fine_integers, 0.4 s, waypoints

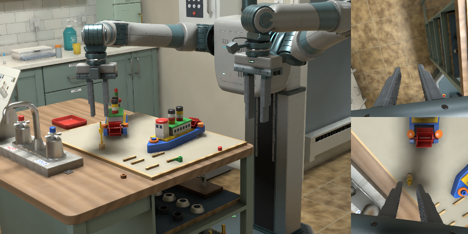R 742 -72 140, 0 0 -100, -68 74 0, 34. L 623 500 210, 0 0 -100, -4 -100 0, 40. Base. Camera 1737 1391 611, -65 -71 -27, -73 68 -3
74212,-7193,14022,-11420,29225,-12,3362,62346,50043,20990,-31396,638,-22,3977,0,0,0

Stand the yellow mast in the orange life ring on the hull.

74201,-7055,12031,-11424,29232,-42,2985,62382,50054,20955,-31394,639,-14,3977,-6,1,2
